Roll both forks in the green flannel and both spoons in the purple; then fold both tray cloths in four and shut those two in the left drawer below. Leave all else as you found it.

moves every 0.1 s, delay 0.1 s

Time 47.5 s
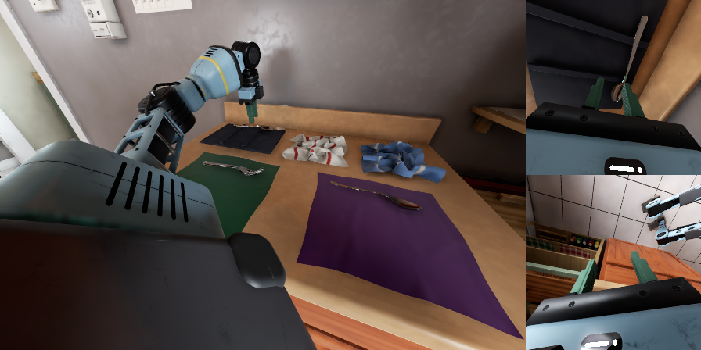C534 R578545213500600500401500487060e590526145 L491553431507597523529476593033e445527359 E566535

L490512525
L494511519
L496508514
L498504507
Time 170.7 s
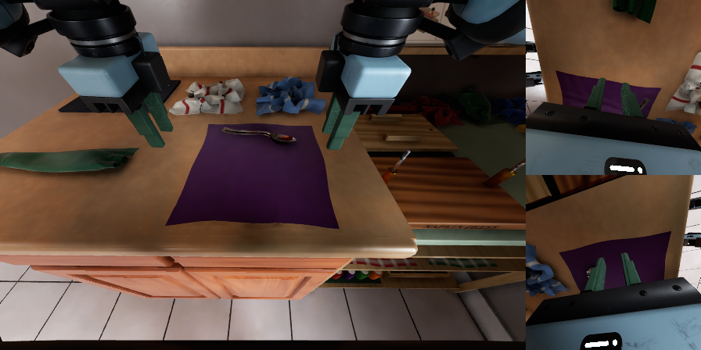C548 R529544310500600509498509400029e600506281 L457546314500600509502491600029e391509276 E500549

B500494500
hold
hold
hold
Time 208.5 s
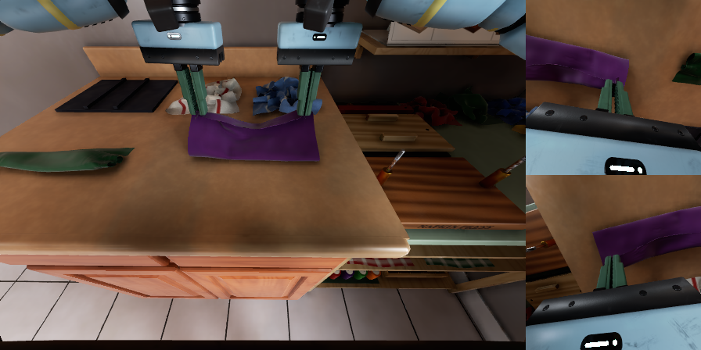C548 R520544331500600491400500502002e578510290 L469545332500600491400501502007e415510289 E500549

R501512522 L501512522
R501514521 L501514520
R500516520 L501516519
R500517519 L501517518
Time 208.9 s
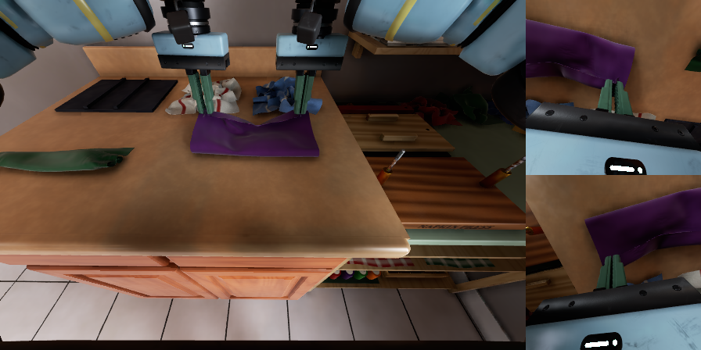C548 R520549340500600491400500502002e572514292 L469550342500600491400500502007e421514292 E500549

R500518518 L501517517
R500517517 L501517515
R500517515 L501517514
R501514511 L500513511
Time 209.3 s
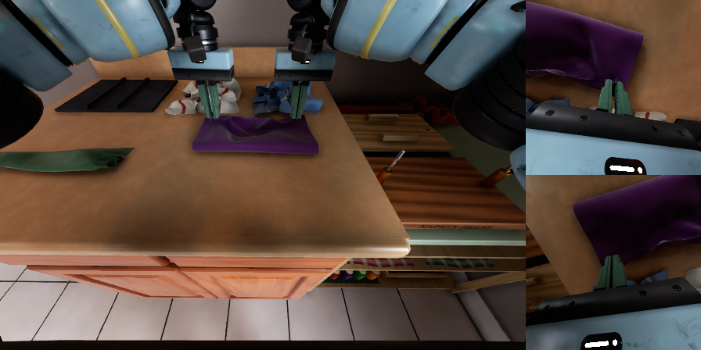C548 R520557348500600490400500502002e567518294 L469558348500600491400500502007e425518294 E500549

R501510507 L500510507
R500505504 L500505504
hold
hold
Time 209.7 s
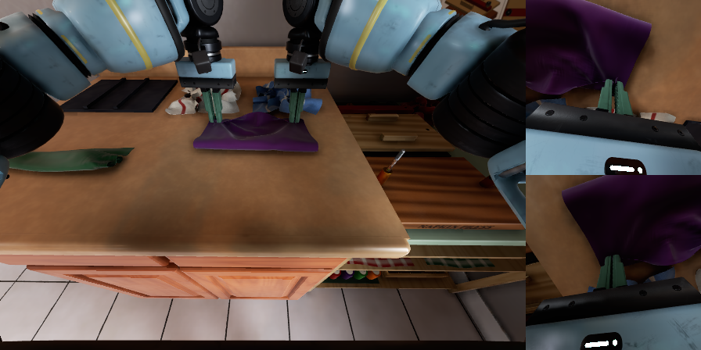C548 R520561351500600491400500502002e565520294 L469562351500600491400500502007e427520294 E500549

hold
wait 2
R499499500
hold
hold
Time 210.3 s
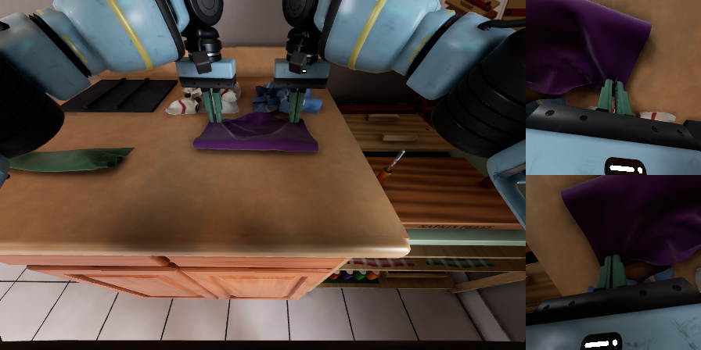C548 R520560351500600491400500502002e565520294 L469562351500600491400500502007e427520294 E500549

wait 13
R501500500500500499516 L499500500500500499513
L498500500
R501500500500500500500 L498500500
R502500500 L498500500
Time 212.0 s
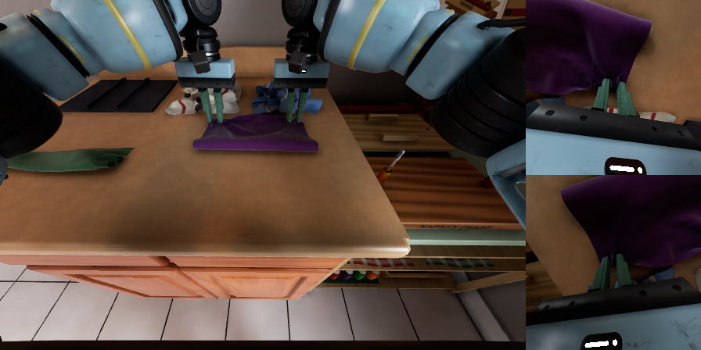C548 R520560351501600491400501502018e565519294 L469562351501600491400501502020e426520294 E500549

hold
hold
hold
R501496502501500500503 L499497501500500501500
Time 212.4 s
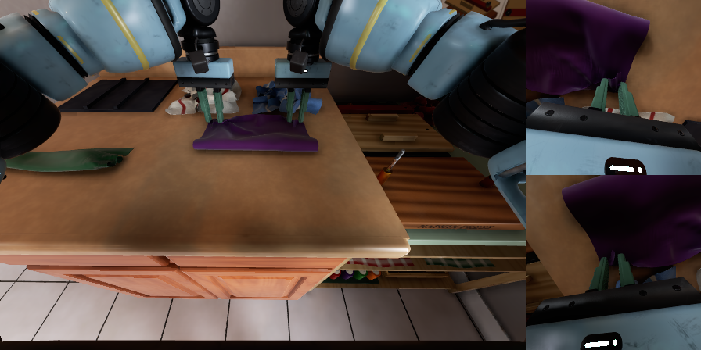C548 R521560351500600491400500503018e565520294 L468561351501600491400501502020e426520294 E500549

R503492503502499500508 L497493502501500501506
R504488502503496500500 L496488502503503500500e497489497
R505486500504492500505e508489497 L495486501504507500508e493489496
R504485498504488501500e510488497 L495485498504512500500
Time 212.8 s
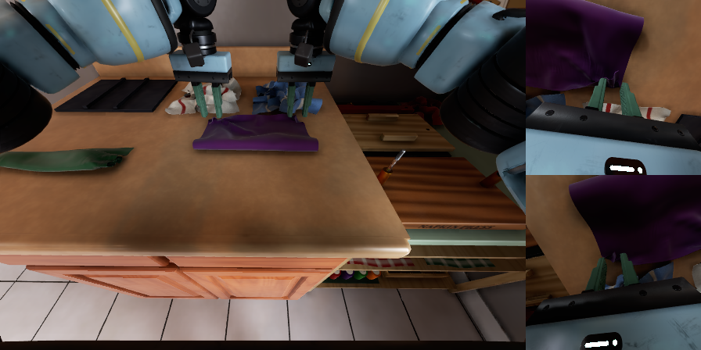C548 R522556352501600495400500496031e567517294 L467557352500600495400500507031e425516293 E500549

R504484496503485501504 L496485495503515500504
R504487494502483500500 L497486493502517500500
R504488492502482500500 L497489493502518500500
R503492491501482500500 L497493492501518500500
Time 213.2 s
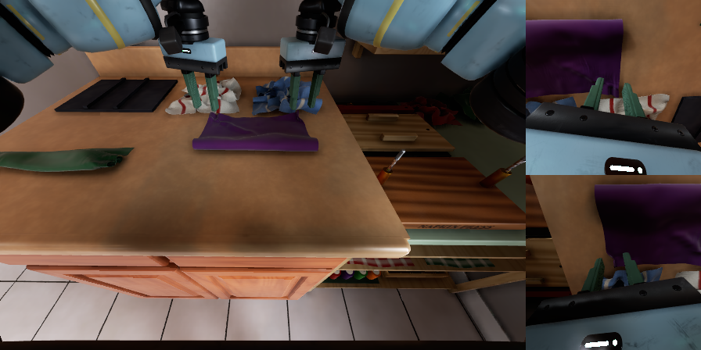C548 R524550349500600499404500472035e572513292 L465551350499600500405499532035e420514291 E500549

R502496490500482500500 L498495490500518500500
R501498489500482500500 L499498490499518500500
R501499488500483500503 L500500490499517500504e492498497
R501500488500483500500e512498497 L500500489499517500500
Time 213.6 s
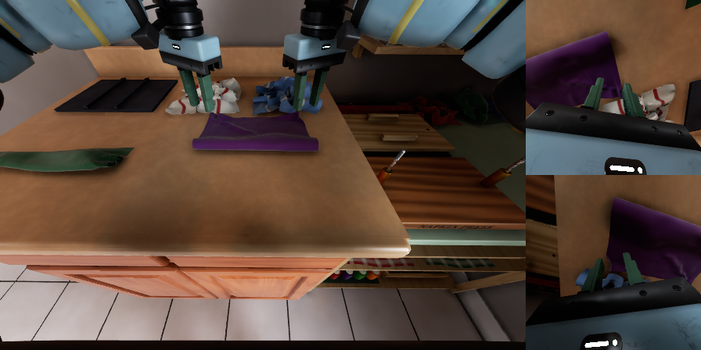C548 R524548344501600500415501447038e577513291 L465550345499600500417499556039e416514290 E500549

R501501488499482500500e511497496 L499499489499518500500
R501500488499482500500e509500498 L499501490499518500500
R501500488500483500503e509501499 L499502490499517500500
R501500489500483500500 L500500489500517500500
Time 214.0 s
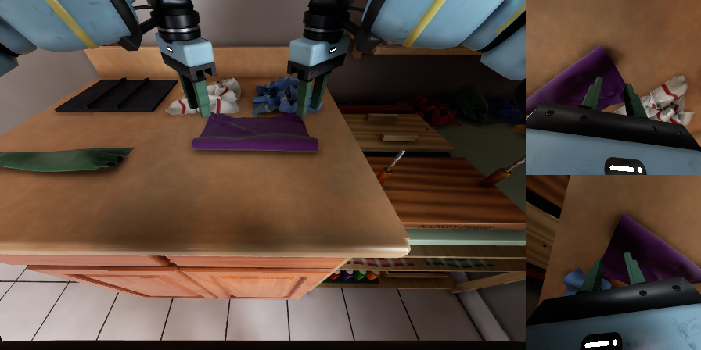C548 R525549339501600500432501427041e582513290 L465550341499600500435500576039e413514289 E500549

R501500488500482500500 L500500489500518500504
R501500488500482500500 L499500490499518500500
R501500488499483500500 L499500490499518500500
R501501488499482500500 L500500490500517500500
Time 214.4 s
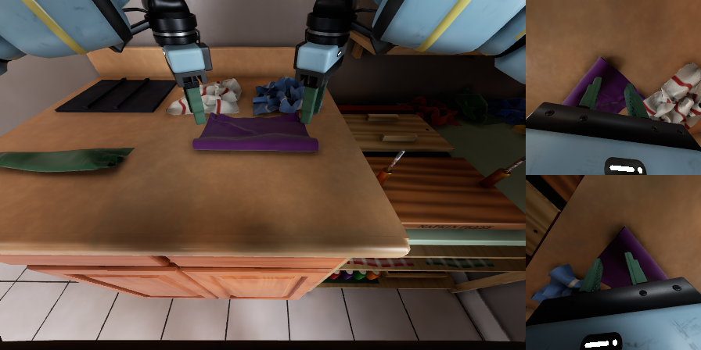C548 R525549334500600500454500411041e585514290 L465550336499600500458500591043e409515289 E500549

R501500488500482500504 L499500490500517500500e493496496
R501500489500483500500 L499500490499518500500e494495496
R501500489500483500500 L500500490499518500503e495497497
R501500489500483500500 L500501490499517500500e495500498
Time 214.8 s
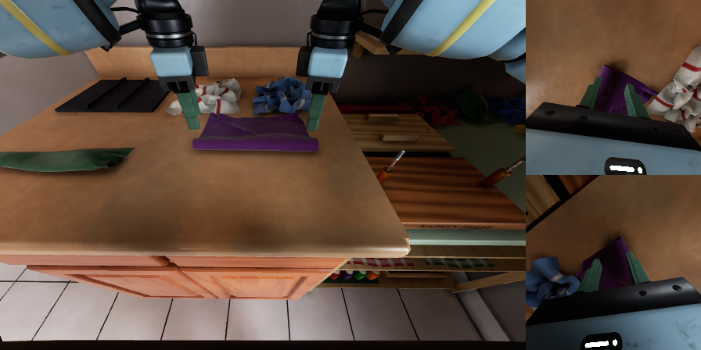C548 R526549329500600501479501402045e588515289 L465550332500600500483500599046e406514287 E500549

R501500490499484500500 L499500491500515500500e495503499
R501500492499488500500 L500500493500512500500e496502499
R500500495500492500500 L500500495499508500500
R500500497
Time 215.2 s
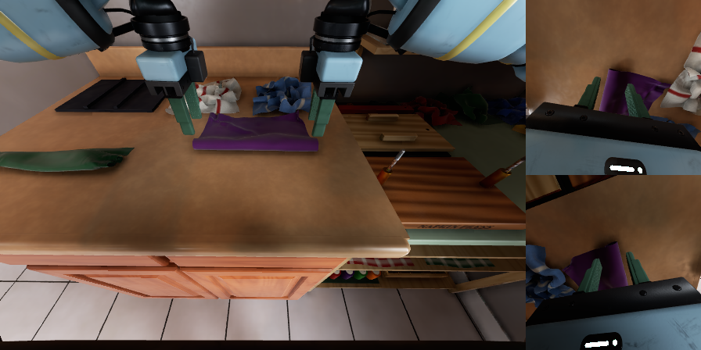C548 R526549326500600500498500400045e590515289 L465550329500600500501500600046e405514287 E500549

L499501499
R500500500
L500500500
hold
R500504501 L500504501
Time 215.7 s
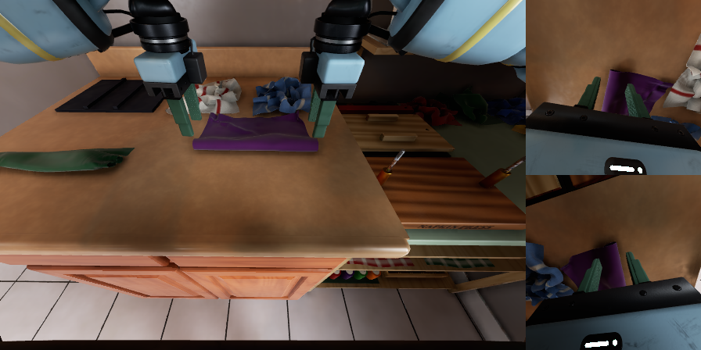C548 R526549325500600500498500400045e591516289 L464550328500600500502500600046e405515287 E500549

R500508502 L500508503
R501513503 L500513504
R501516503 L500515504
R501517502e504506500 L500517503
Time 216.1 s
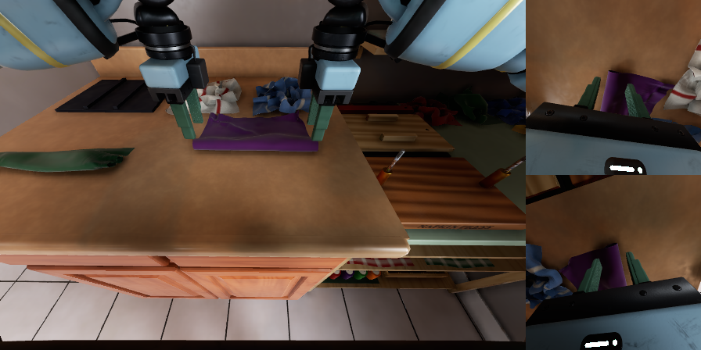C548 R526553326500600500498500400045e591518289 L464554329500600500502500600046e404517287 E500549

R500517502499500501500e503504500 L500516503
R500515501e502506501 L500515502
R500513501500500500500 L500513501
R500510500 L500510500
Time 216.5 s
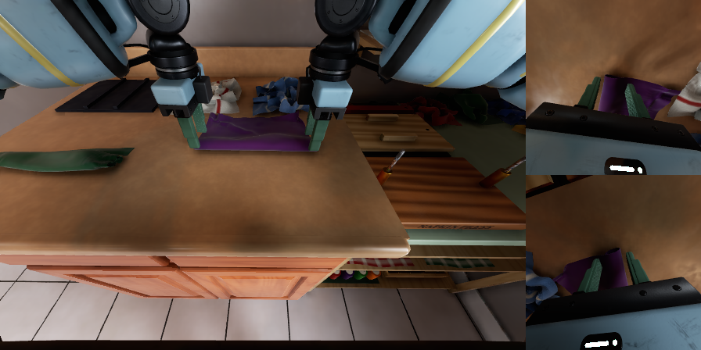C548 R526560327500600499498499400045e592521289 L464561330500600500502500600046e404521288 E500549

R500506500 L500506500
R500504500 L500504500
hold
R500500500
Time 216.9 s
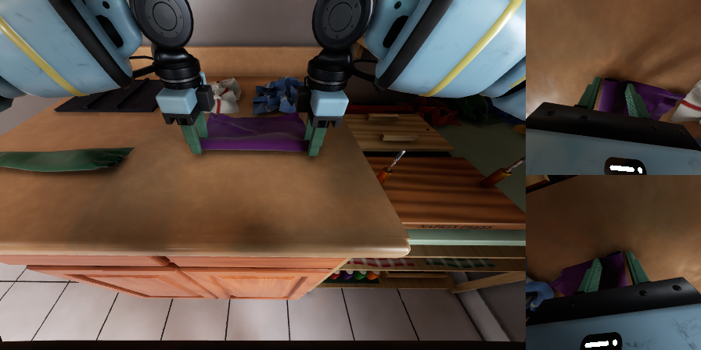C548 R526562327500600500498500400045e593522289 L464563330499600500502500600046e403522288 E500549

hold
R500499500500500500497 L500500500501501500497
hold
R500500500 L500499500500500500497
R500500500500500500497
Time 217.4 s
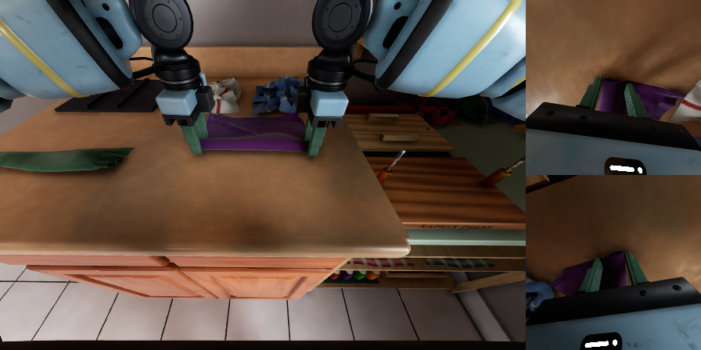C548 R526562327500600500498500400042e593521289 L464563330499600501502499600040e403521288 E500549

L500500500500500500497
R500500500500500500497
hold
hold
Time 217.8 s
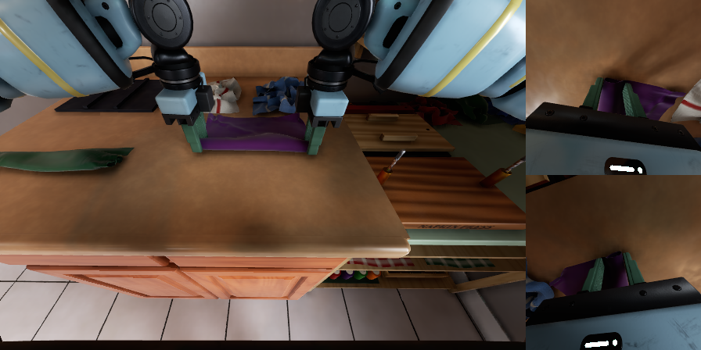C548 R526562327500600500498500400036e593521289 L464563330499600501502499600037e403521288 E500549

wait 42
R500500500500500500497 L500500500500500500497
hold
L500500500500500500497
R500500500500500500497
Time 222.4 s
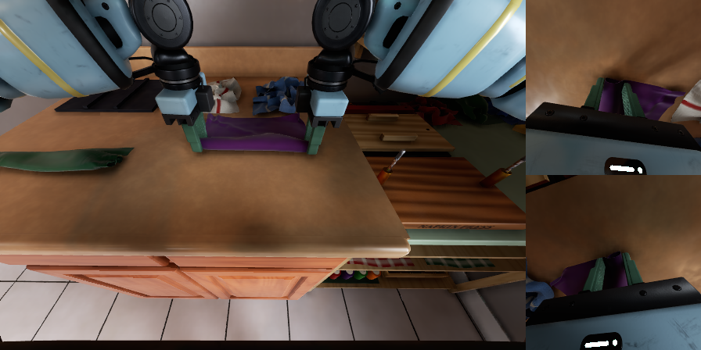C548 R526562327500600500498500400033e593521289 L464563330499600501502499600031e403521288 E500549

L500500500500500500497
R500500500500500500497
L500500500500500500497
R500500500500500500497
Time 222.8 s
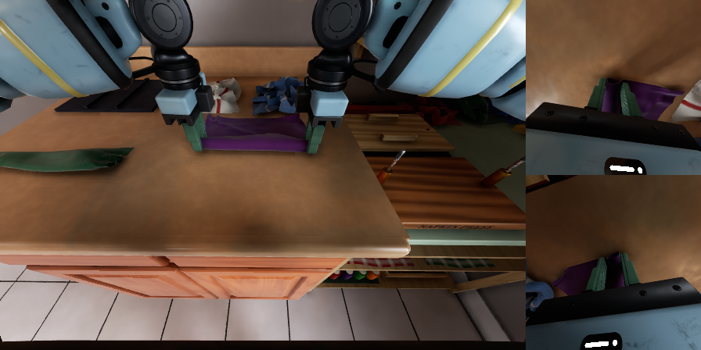C548 R526562327500600500498500400027e593521289 L464563330499600501502499600025e403521288 E500549

hold
hold
R500500500500500500497 L500500500500500500497
hold
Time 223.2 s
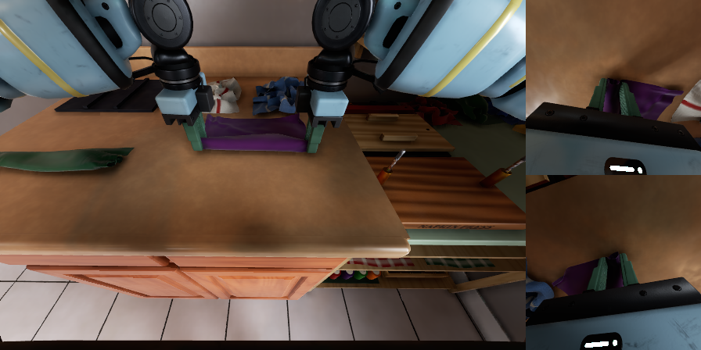C548 R526562327500600500498500400021e593521289 L464563330499600501502499600022e403521288 E500549

R500500500500500500497 L500500500500500500497
hold
R500500500500500500497 L500500500500500500497
hold
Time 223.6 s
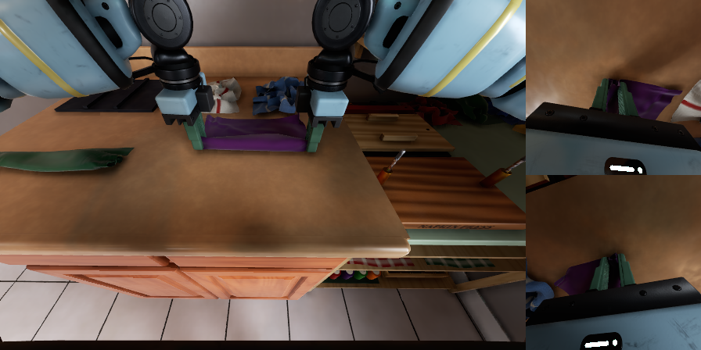C548 R526562327500600500498500400015e593521289 L464563330499600501502499600016e403521288 E500549

hold
hold
R500501500500500500497 L500500500500500500497
hold
R500500500500500500497 L500500500500500500497
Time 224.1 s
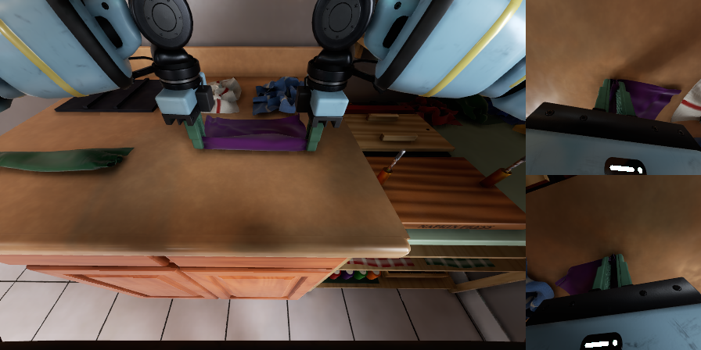C548 R526562327500600500498500400012e593522289 L464563330500600501502499600013e403521288 E500549

hold
L500501500500500500497
hold
R500500500500500500497
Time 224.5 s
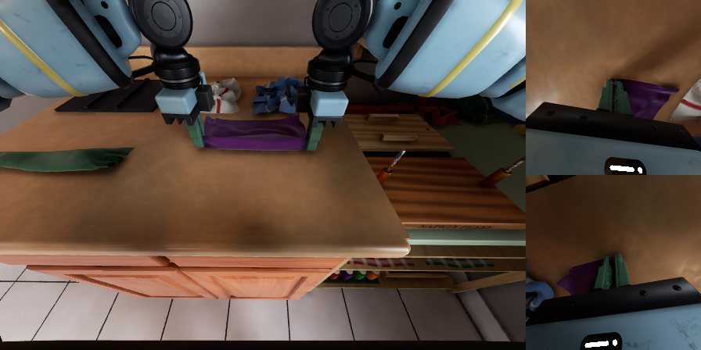C548 R526562327500600500498500400008e593522289 L464563330500600501502499600006e403521288 E500549

hold
L500501500500500500497
hold
hold
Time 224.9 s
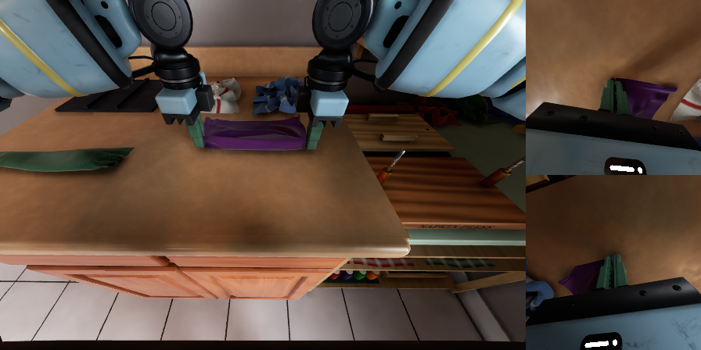C548 R526562327500600500498500400004e593522290 L465563330500600501502499600003e403521288 E500549

hold
hold
R501501500 L499501500499500500507
hold
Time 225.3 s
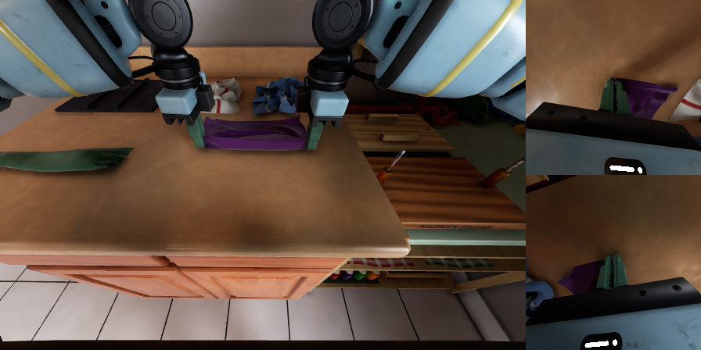C548 R526562327500600500498500400004e593522289 L464563330500600500502500600003e403521288 E500549

hold
R500501500
hold
hold
L500501501
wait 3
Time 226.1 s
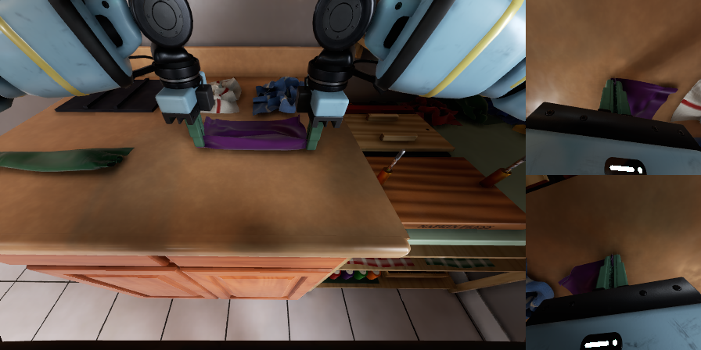C548 R526562327499600500498500400004e593522289 L464563331500600500502500600003e403522288 E500549

R500497501499500500500 L500497501
R500492502498500500500 L500492501499500500500
R500485503497500500500 L500486502497500500500
R500481502496500499500 L500481502496500500500e509488501
R500479501495501499500e490483499 L500478501495500501500e511481499
